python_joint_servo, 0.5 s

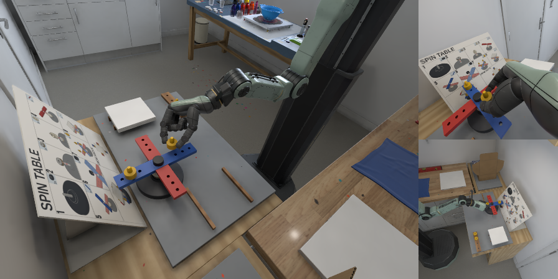R joints 1 6 105 -12 -52 76, 719 -14 152, 66 41 -63, 53 -85 0, 14, tips 19 32 148, 20 77 150, 9 54 76, -13 52 68. Torso joints 779. Base. Camera 933 363 606, -49 -50 -71, -79 61 11
arm.servo_j([0.026, 0.106, 1.835, -0.203, -0.913, 1.331])
arm.gripper.move(0.014)
arm.move_thumb(0.019, 0.032, 0.148)
arm.move_index(0.020, 0.077, 0.150)
arm.move_middle(0.009, 0.054, 0.076)
arm.move_ring(-0.013, 0.052, 0.068)
torso.move(0.779)
base.move(0.000, 0.000, 0.000)

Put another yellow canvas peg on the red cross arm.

arm.servo_j([-0.183, 0.238, 1.634, -0.484, -0.930, 1.653])
arm.gripper.move(0.000)
arm.move_thumb(0.021, 0.047, 0.145)
arm.move_index(0.022, 0.063, 0.146)
